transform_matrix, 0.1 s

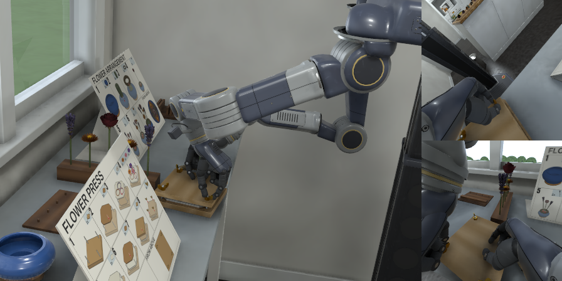R 453 22 55, -8 56 -82, 99 16 2, 6, tips 20 31 122, 17 60 122, 6 44 73, -10 40 64, -21 39 59. L 392 117 63, 9 1 -100, 99 -14 8, 0, tips 23 -39 122, 15 -61 125, 6 -44 68, -10 -40 59, -21 -40 54. Base. Camera 73 1392 730, 23 -90 -37, -96 -28 9
right matrix: -0.143 0.986 -0.081 0.453 0.809 0.164 0.565 0.022 0.570 0.015 -0.821 0.055; gripper: 0.006; thumb: 0.020 0.031 0.122; index: 0.017 0.060 0.122; middle: 0.006 0.044 0.073; ring: -0.010 0.040 0.064; little: -0.021 0.039 0.059
left matrix: 0.142 0.986 0.086 0.392 0.990 -0.143 0.005 0.117 0.017 0.084 -0.996 0.063; gripper: 0.000; thumb: 0.023 -0.039 0.122; index: 0.015 -0.061 0.125; middle: 0.006 -0.044 0.068; ring: -0.010 -0.040 0.059; little: -0.021 -0.040 0.054
base: 0.000 0.000 0.000

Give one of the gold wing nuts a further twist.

right matrix: -0.137 0.986 -0.096 0.450 0.818 0.167 0.551 0.021 0.559 -0.003 -0.829 0.042; gripper: 0.021; thumb: 0.016 0.022 0.125; index: 0.015 0.072 0.125; middle: 0.006 0.044 0.072; ring: -0.010 0.041 0.064; little: -0.021 0.039 0.058
left matrix: 0.303 0.948 0.100 0.394 0.952 -0.306 0.016 0.120 0.046 0.091 -0.995 0.063; thumb: 0.016 -0.036 0.123; index: 0.016 -0.057 0.124; middle: 0.006 -0.044 0.065; ring: -0.009 -0.041 0.058; little: -0.020 -0.040 0.053
